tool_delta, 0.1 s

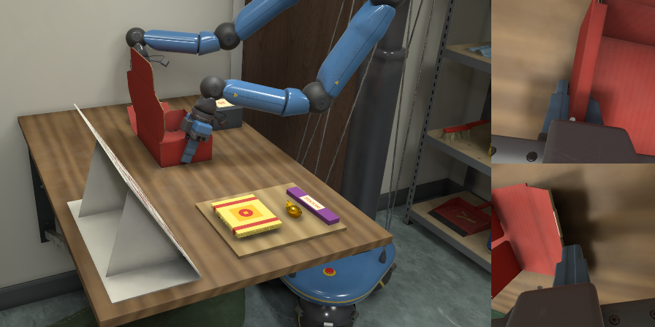R -317 683 1826, 18 91 -38, -40 42 81, 0. L -144 715 1465, -34 92 -17, -45 0 89, 13. Base. Camera 738, 2 44 90, 100 -5 0

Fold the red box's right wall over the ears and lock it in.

R501474508513499501501 L494500512500499499490
